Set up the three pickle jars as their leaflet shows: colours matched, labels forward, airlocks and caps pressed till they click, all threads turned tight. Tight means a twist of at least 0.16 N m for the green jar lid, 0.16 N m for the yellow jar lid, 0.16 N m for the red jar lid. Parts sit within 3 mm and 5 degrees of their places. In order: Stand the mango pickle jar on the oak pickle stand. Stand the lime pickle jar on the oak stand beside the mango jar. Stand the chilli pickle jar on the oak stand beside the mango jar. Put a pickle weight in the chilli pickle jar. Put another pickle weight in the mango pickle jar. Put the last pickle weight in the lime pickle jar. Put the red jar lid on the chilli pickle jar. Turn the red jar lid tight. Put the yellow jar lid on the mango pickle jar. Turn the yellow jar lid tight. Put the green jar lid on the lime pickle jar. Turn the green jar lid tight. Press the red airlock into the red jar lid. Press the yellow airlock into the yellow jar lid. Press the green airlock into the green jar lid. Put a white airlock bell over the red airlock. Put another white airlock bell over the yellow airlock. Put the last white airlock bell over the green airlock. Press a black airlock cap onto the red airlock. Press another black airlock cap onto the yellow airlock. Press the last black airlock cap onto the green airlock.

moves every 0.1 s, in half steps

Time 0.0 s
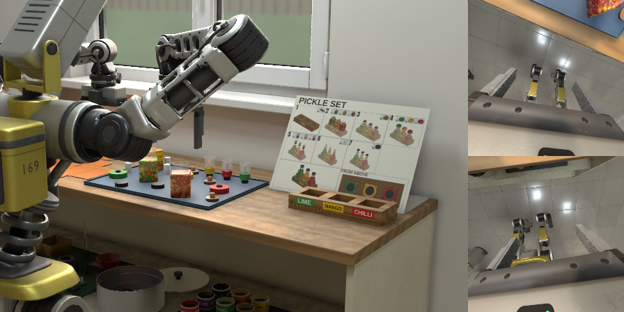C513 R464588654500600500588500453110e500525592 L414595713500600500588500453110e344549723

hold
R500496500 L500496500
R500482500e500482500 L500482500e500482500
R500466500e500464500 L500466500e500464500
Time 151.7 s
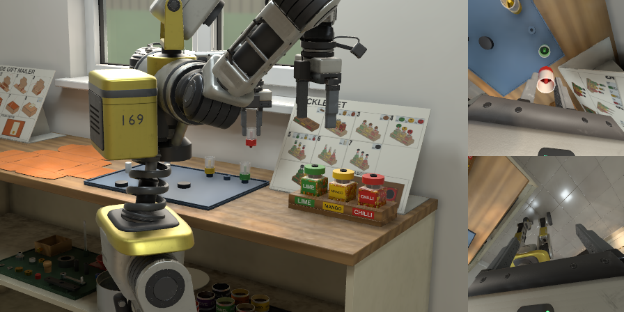C513 R538566608500600500537500407110e525503537 L514604767500600500599500514031e440551758

L598488410
L598490410
L598490410e602494490
L598490410e605490482
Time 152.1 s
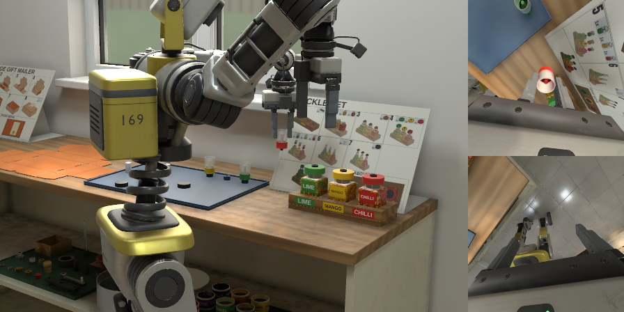C513 R538566608500600500537500407110e525503537 L535602747500600500599500514031e461551757

L597490408
L597492408
L598490410
L598490410
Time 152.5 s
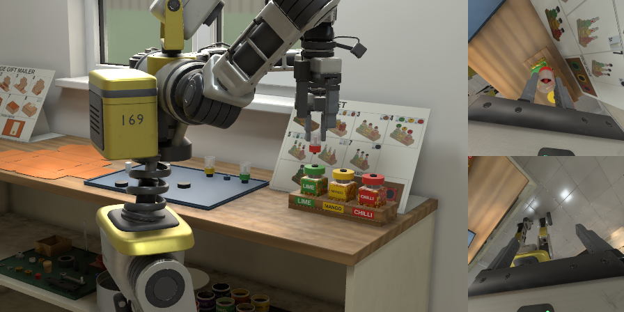C513 R538566608500600500537500407110e525503537 L556600726500600500599500514031e484550748

L598490410
L598492410
L596494411
L590498416
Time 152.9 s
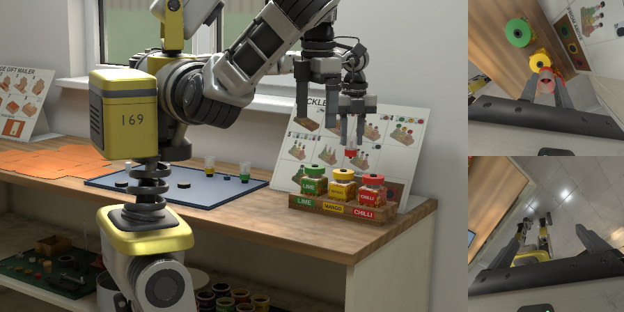C513 R538566608500600500537500407110e525503537 L577598706500600500599500514031e506549729

L582502426
L558510448
L533514472
L513510490
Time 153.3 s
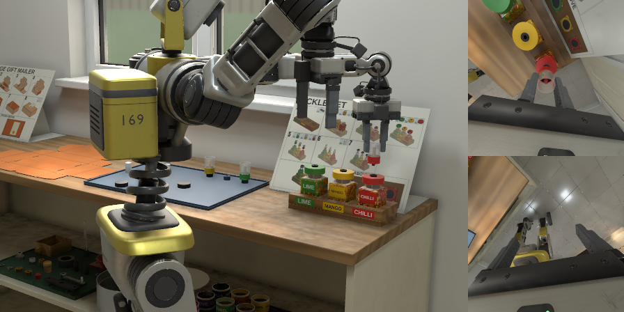C513 R538566608500600500537500407110e525503537 L587600696500600500599500514031e516549711

hold
hold
L501516502
L500530504
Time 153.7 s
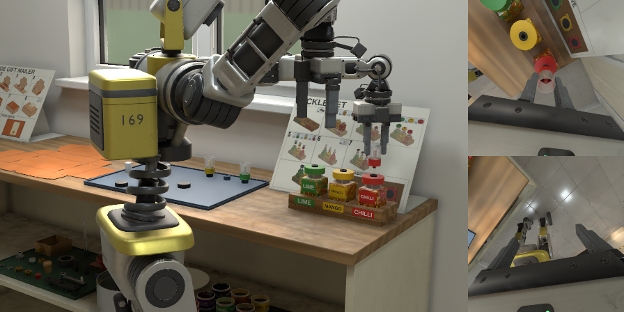C513 R538566608500600500537500407110e525503537 L588603696500600500599500514031e517549710

L499534503
L500530500
L500528500
L500526500
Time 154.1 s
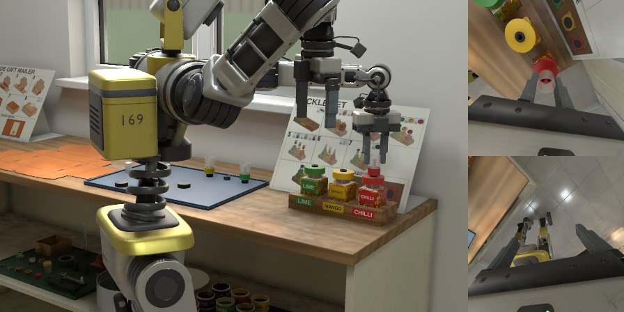C513 R538565608500600500537500407110e525503537 L588608696501600500599499514031e517553710

L501530502
L501538502
L501538502
hold
hold
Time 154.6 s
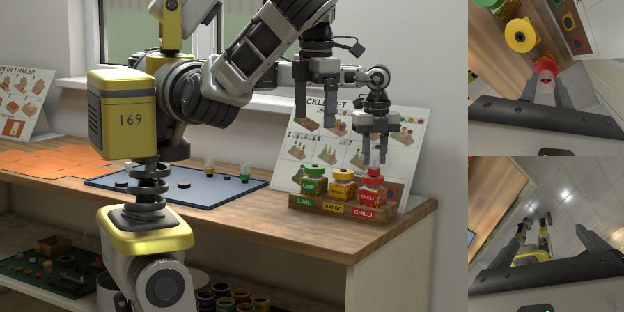C513 R538566607500600500537500407110e525503537 L587608696501600500599499514031e517553710

L501520502
L501504502499500503513
L501502502
hold
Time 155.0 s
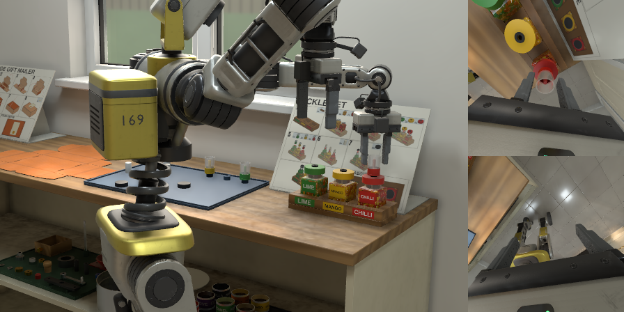C513 R539566608500600500537500407110e525503537 L588608697499600500599501514044e517553709

hold
L500496500
L502490499
L500482500
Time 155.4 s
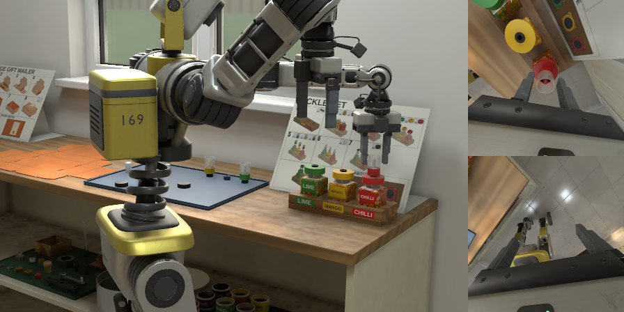C513 R539566608500600500537500407110e525503537 L588607697500600500599500514044e517552709

L499470498
L497460502
L483460514
L465468531500498500503
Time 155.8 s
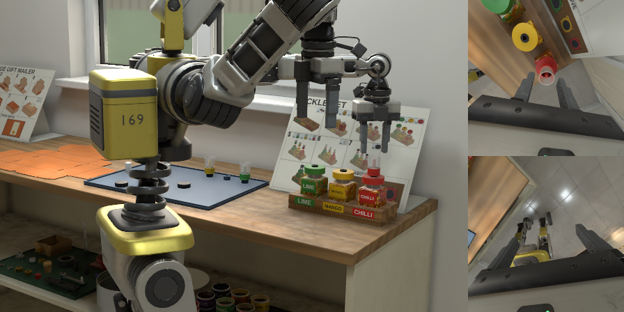C513 R539566608500600500537500407110e525503537 L586600698500600500599500514044e516549712

L440482557500496500500
L418494574500494500500
L405506584500492500500
L402514586498488501500
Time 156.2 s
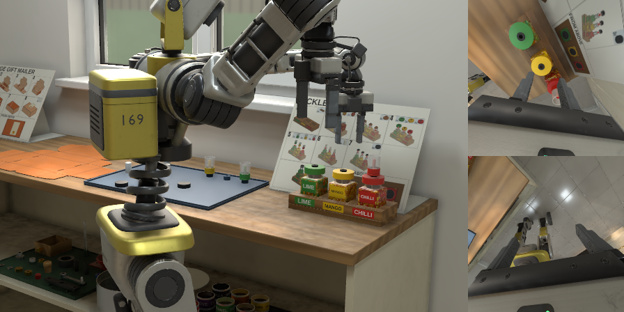C513 R538566608500600500537500407110e525503537 L570598713501600501598499518047e501549735

L402518586498484501500
L402518586501482502500
L403518588501482502500
L403518588498484501500
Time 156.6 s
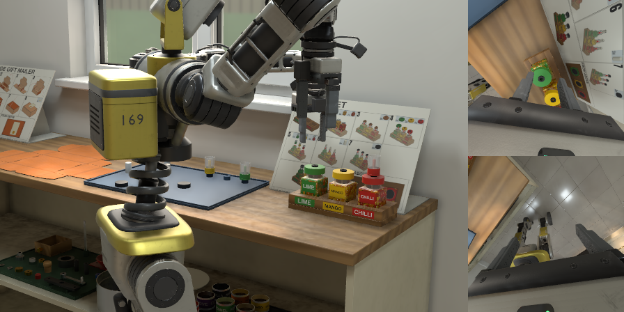C513 R538566608500600500537500407110e525503537 L549601732501600501595499530047e480551751

L403518588498482501500
L403518585501482502500
L403516585501484502500
L403516585498484501500
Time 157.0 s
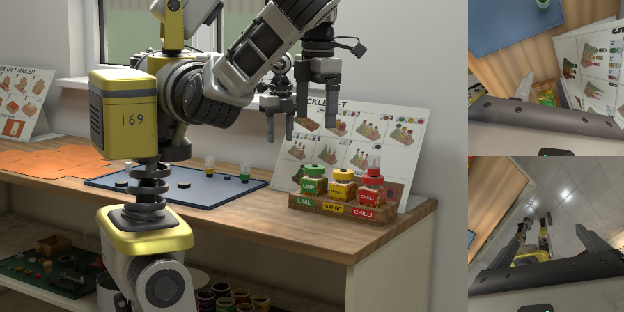C513 R538566608500600500537500407110e525503537 L528605751500600500591500542047e456553758

L404516587500482500500
L404518587501482502500
L403516585501482502500
L403516585500484500500
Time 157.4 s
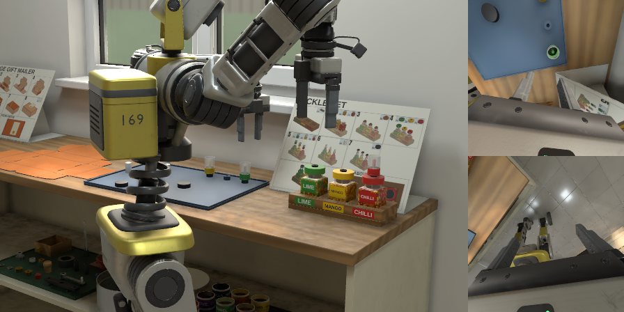C513 R538566608500600500537500407110e525503537 L507609770500600500584500554047e436552758

L404518587500486500500
L405522584500490500500
L413526577500494500500
L425528566501496502500
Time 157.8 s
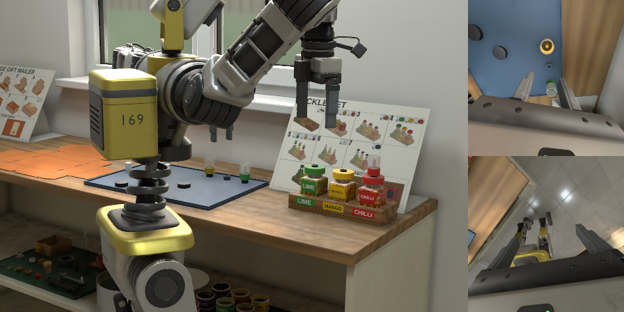C513 R538566608500600500537500407110e525503537 L487613789501600500580500560047e424551755

L451528544
L474526524
L490516510
hold
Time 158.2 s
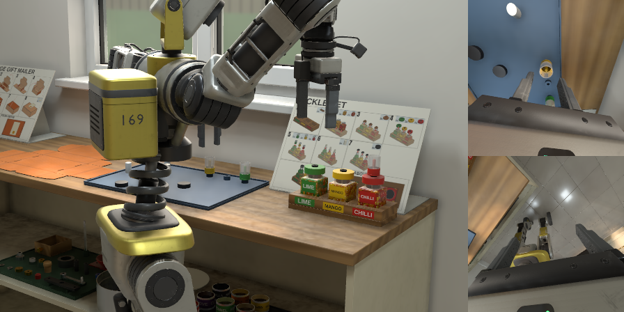C513 R538566608500600500537500407110e525503537 L480618795500600500579500561047e422551754

hold
hold
hold
L502512499
L502528499
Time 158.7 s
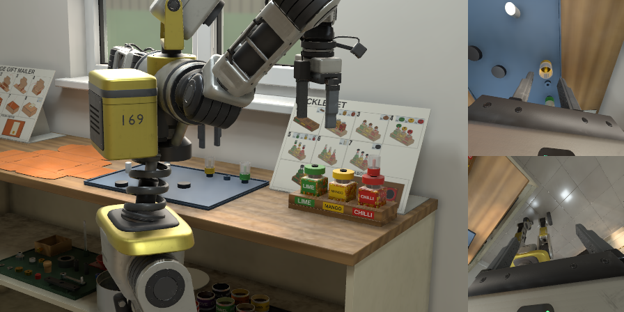C513 R538566608500600500537500407110e525503537 L480620795500600500579500561047e422551754

L500548500
L500562500
L500554500
L500534500
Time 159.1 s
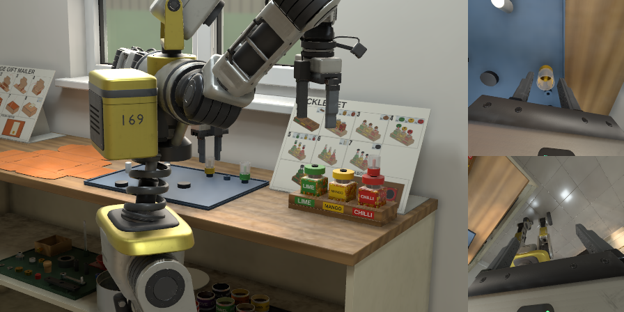C513 R538566608500600500537500407110e525503537 L480632795500600500579500561047e425553755

L500516500
hold
hold
L500500500500500500475
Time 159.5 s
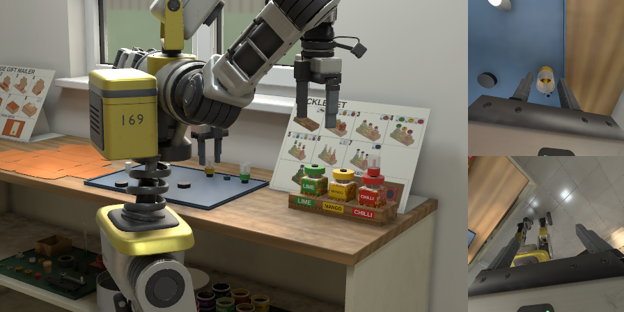C513 R538566608500600500537500407110e525503537 L480633795500600500579500561047e425553755

hold
hold
hold
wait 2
L500484500
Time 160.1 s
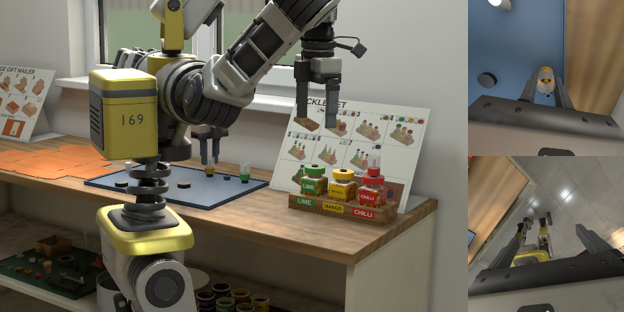C513 R538566608500600500537500407110e525503537 L480633795500600500579500561031e425553755

L501466497
L514442488
L529428474
L553430451
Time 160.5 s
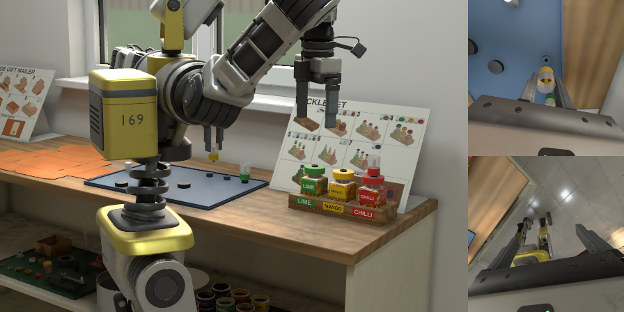C513 R538566608500600500537500407110e525503537 L484619791500600501579500561031e423551755

L572442432
L586458421
L589470417
L592476415
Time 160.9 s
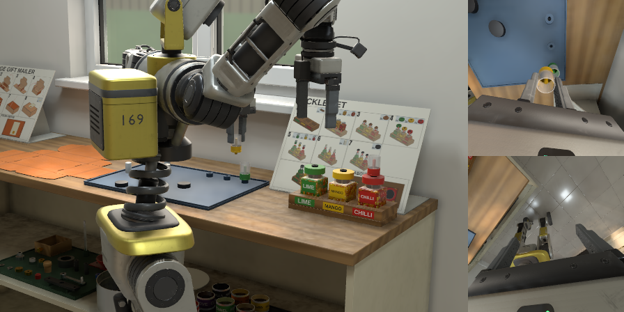C513 R538566608500600500537500407110e525503537 L503611773500600501579500561031e431553757

L592478415
L590478416e577504509
L590478416
L590478416
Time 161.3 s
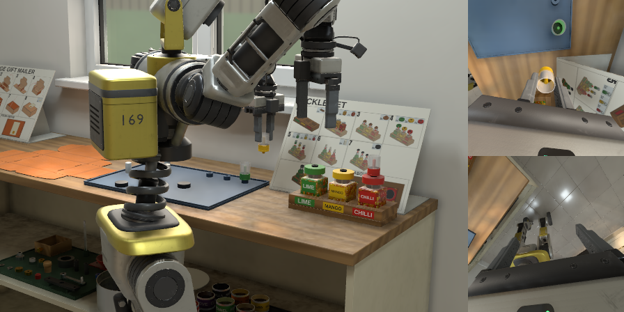C513 R538566608500600500537500407110e525503537 L522606755500600500579500561031e448554758

L590480416
L590480416
L590478416
L592478415
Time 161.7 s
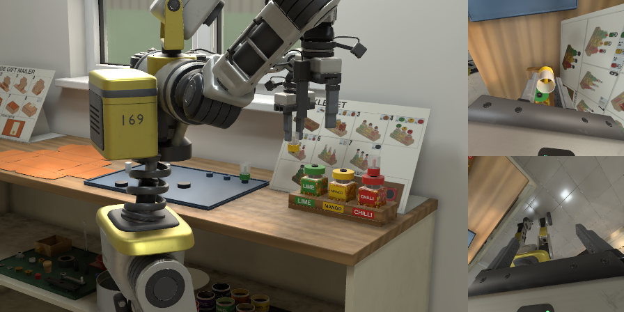C513 R538566608500600500537500407110e525503537 L542601736499600500579500561031e470555755

L590480416
L590480416
L590484416e595482441
L583494423
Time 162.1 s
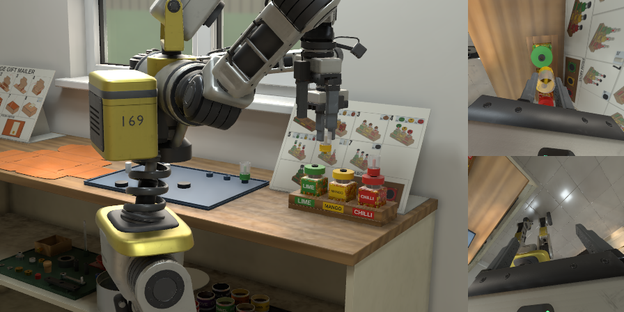C513 R538566608500600500537500407110e525503537 L561597717499600500579500561031e492553743

L570502433
L547514457
L525520479
L508514493
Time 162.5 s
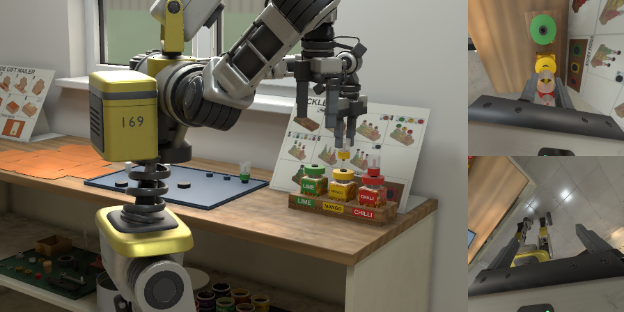C513 R538566608500600500537500407110e525504537 L570600709499600500579500561031e503553733

L501506497
hold
L500500500
L501502502
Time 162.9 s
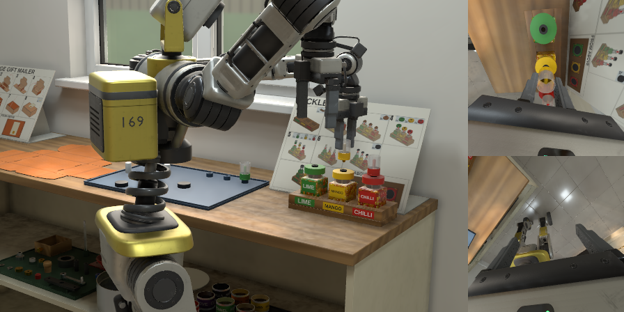C513 R538566608500600500537500407110e525504537 L570601709500600500579500561031e503553733

L501514502
L498526501
L498532501
L500530500
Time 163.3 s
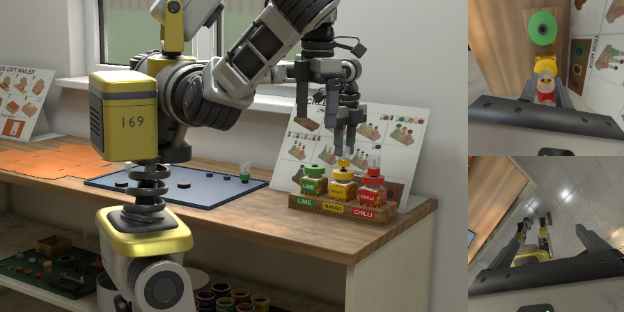C513 R538566608500600500537500407110e525504537 L570606709500600500579500561031e503555733

L500528500
L500526500
L498528501
L498536501
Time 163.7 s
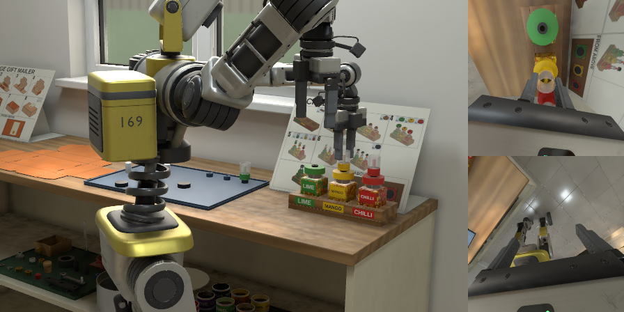C513 R538565607500600500537500407110e525504537 L570608709501600501579499561031e502556733

L498538501
hold
hold
L499518503
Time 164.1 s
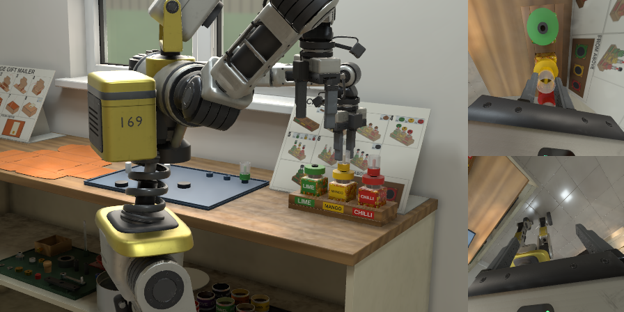C513 R538566607500600500537500407110e525504537 L570608709501600500579499561031e502557733

L499504503499500503513
L499500503
L500498500500500500500
hold
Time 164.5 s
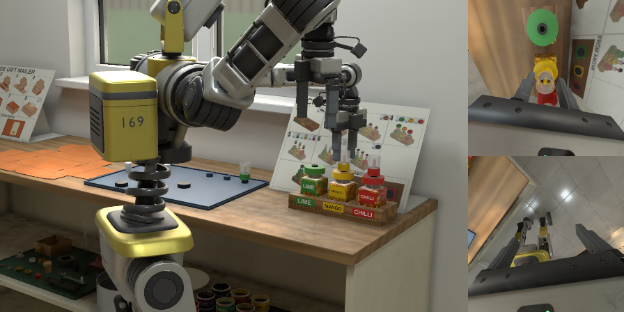C513 R538566608500600500537500407110e525504537 L570608709500600500579500561044e503557733

L500496500
L500492500
L500482500
L500470500
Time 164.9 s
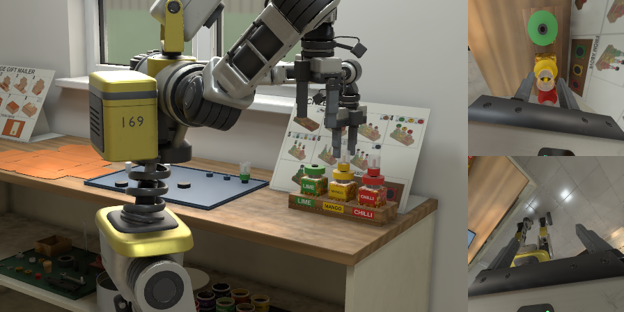C513 R538566608500600500537500407110e525504537 L570605709500600500579500561044e502556733

L498460501
L487462514
L473468529500500500503
L450484554
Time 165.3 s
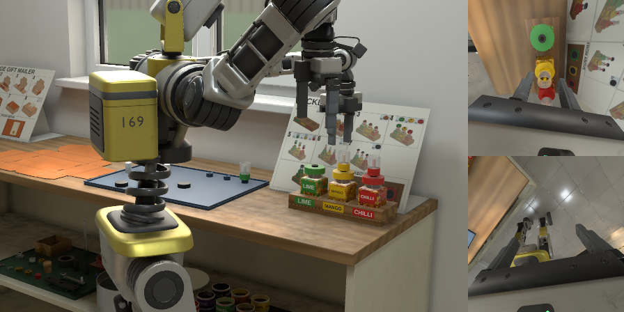C513 R538566608500600500537500407110e525504537 L566598713500600500579500561047e500552736

L430500572500498500500
L420514582
L420522585500498500500
L420524585
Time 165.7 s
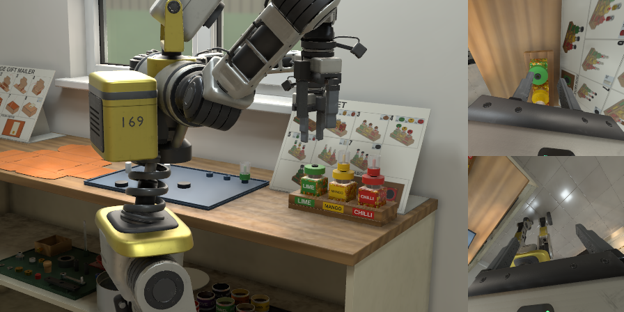C513 R538566608500600500537500407110e525504537 L549601732501600500578499562047e482554749

L420526585500498500500
L420526585
L418526586499496503500
L418524586
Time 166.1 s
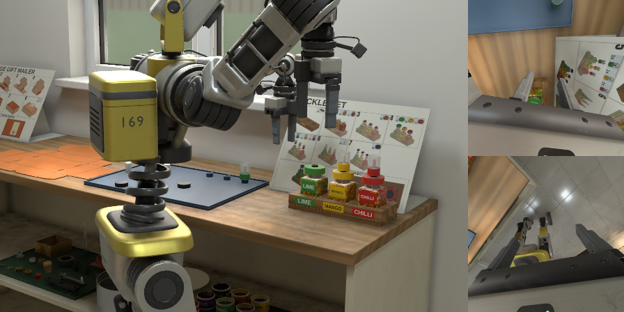C513 R538566608500600500537500407110e525504537 L531606751500600500577500564047e462556757

L420526585500498500500
L420526585500498500500
L420530582
L430532575
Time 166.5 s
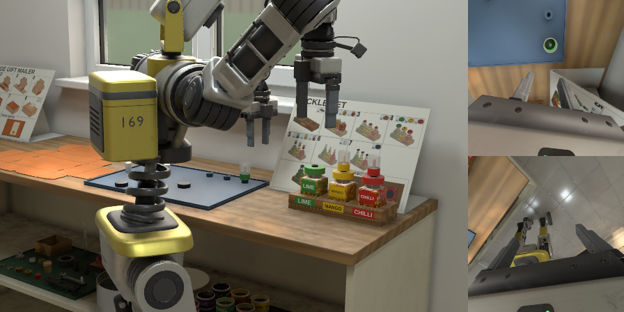C513 R538566608500600500537500407110e525504537 L514613769500600500576500565047e445556758

L442532563
L461530541
L480524521
L493514508
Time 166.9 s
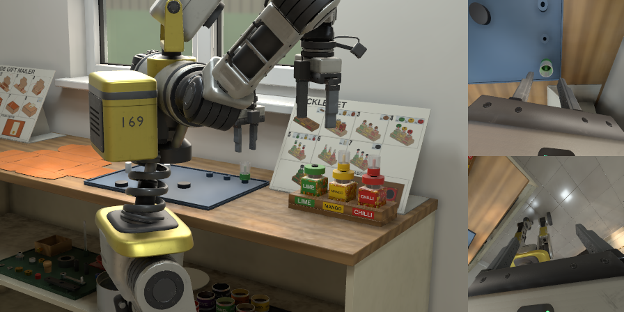C513 R538566608500600500537500407110e525504537 L507618777500600500576500564047e438556758

hold
hold
hold
L502512499
L500526500
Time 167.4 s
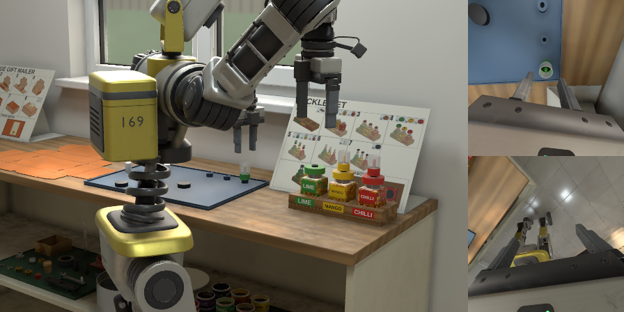C513 R538566608500600500537500407110e525504537 L507619777500600500576500565047e438556758

L500548500500498500500
L500560500
L500554500
L500536500
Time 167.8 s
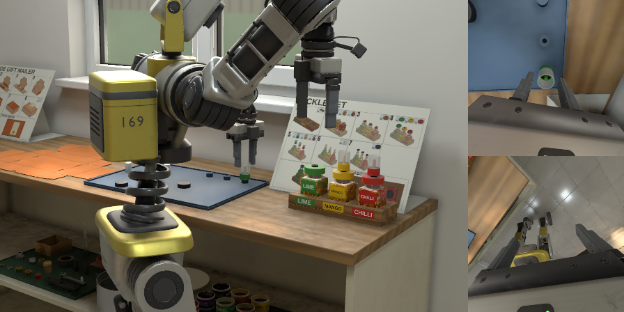C513 R538566608500600500537500407110e525504537 L507631777500600500576500565047e440559758

L500516500
L500504500
hold
L500500500500500500475
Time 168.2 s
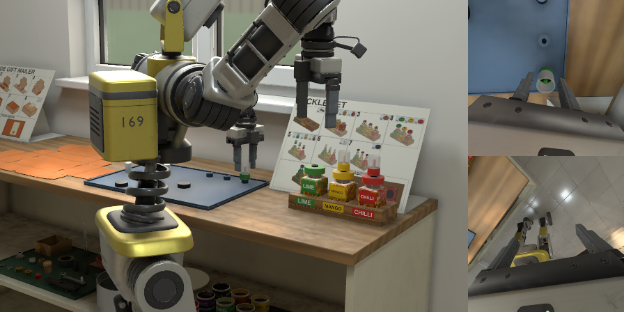C513 R538566608500600500537500407110e525504537 L507633777500600500576500565047e440559758

hold
hold
hold
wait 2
L500484500
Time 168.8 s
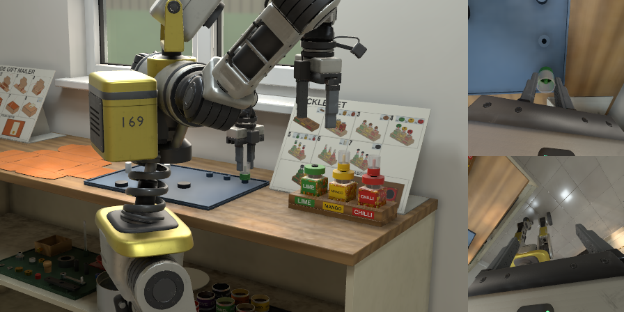C513 R538566608500600500537500407110e525504537 L507633777500600500576500565030e440559758

L501466497
L513440486
L526422469e506478503
L546422444e527486503
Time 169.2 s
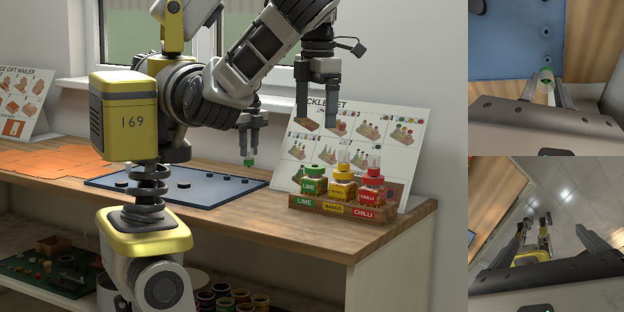C513 R538566608500600500537500407110e525504537 L511619773500600500576500565030e440556758

L564434422e546494504
L576450411e565498502
L580458406e575498499
L581464403e584496494
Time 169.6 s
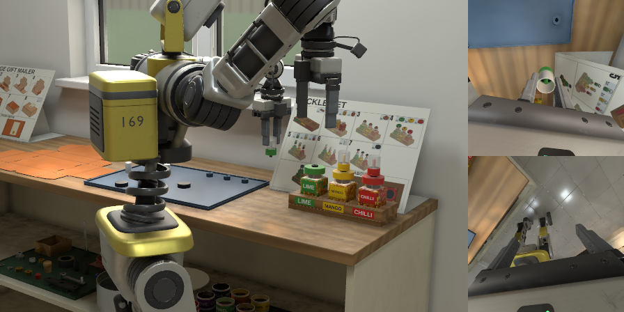C513 R538566608500600500537500407110e525504537 L527608753500600500576500565030e453555758

L579466404
L581468403
L580470406
L574476412
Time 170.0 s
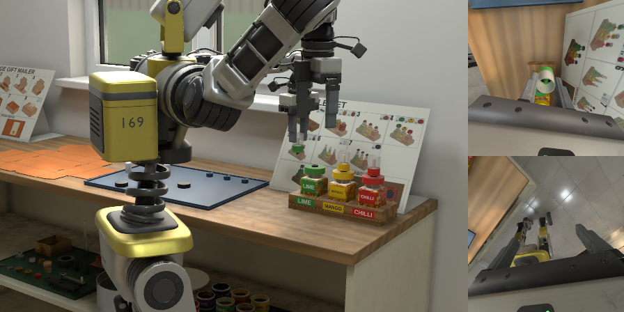C513 R538566608500600500537500407110e525504537 L544601732500600500576500565030e473554754

L566482421
L547496445
L528506468
L511508487
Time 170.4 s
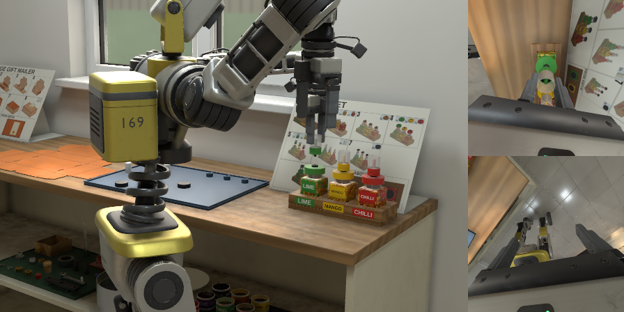C513 R538566608500600500537500407110e525504537 L553600721500600500576500565030e486554747

hold
hold
hold
Re504488500 L499514503e497498502
L498530504
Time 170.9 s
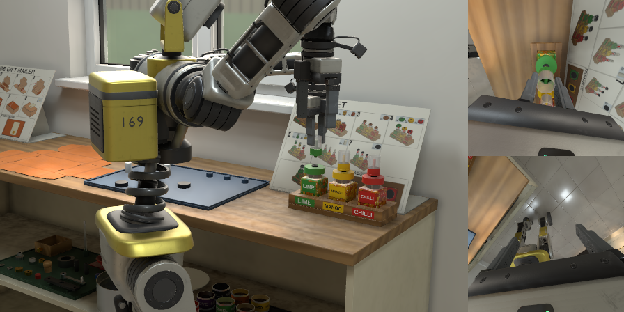C513 R538565608500600500537500407110e525503537 L553601721500600500576500565030e486554747

L499534503
L498532501
L500526500
L500526500
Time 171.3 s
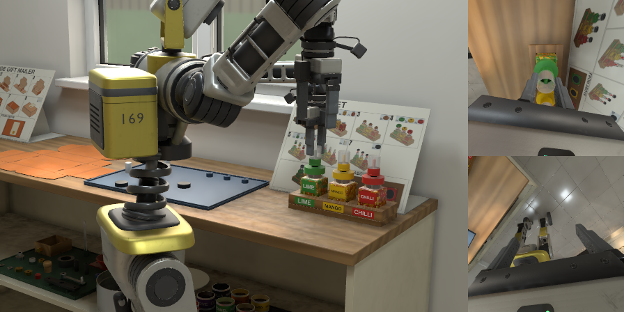C513 R538566608500600500537500407110e526503537 L553608721500600500576500565030e486556747

L500528500
L500536500
L498538501
hold
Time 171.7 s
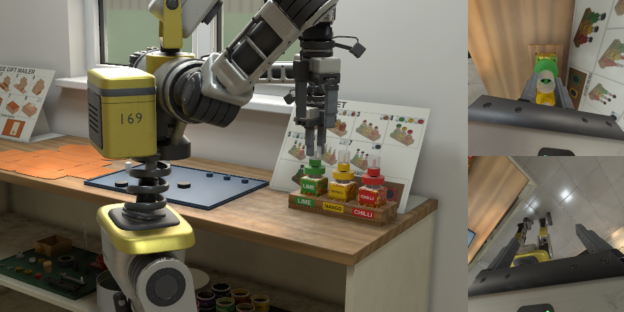C513 R538566607500600500537500407110e526502537 L553608721501600500576499565030e486557747

hold
L500518500
L500504500499500503513
L500500500
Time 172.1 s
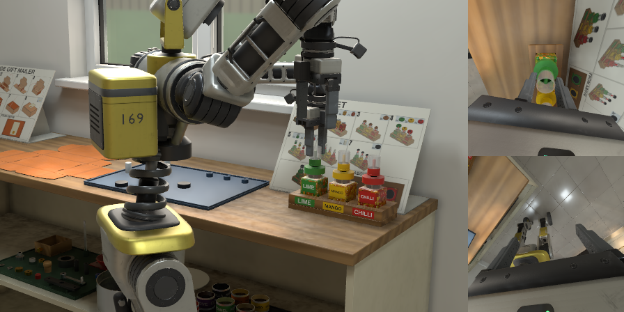C513 R539566608500600500537500407110e526503537 L553608721499600500576500565044e486557747

L500500500500500500500
hold
L500498500
L500492500
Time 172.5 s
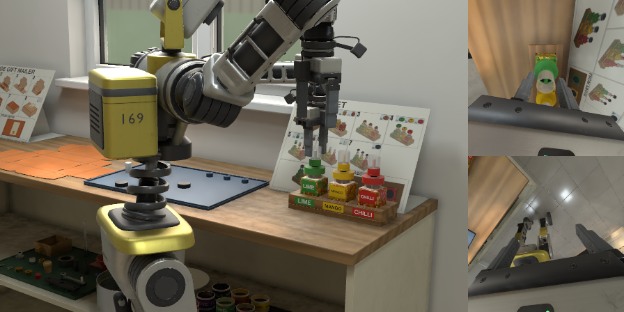C513 R538566608500600500537500407110e525503537 L553608721500600500576500565043e486556747

L500482500
L500468500
L497460502
L482460513
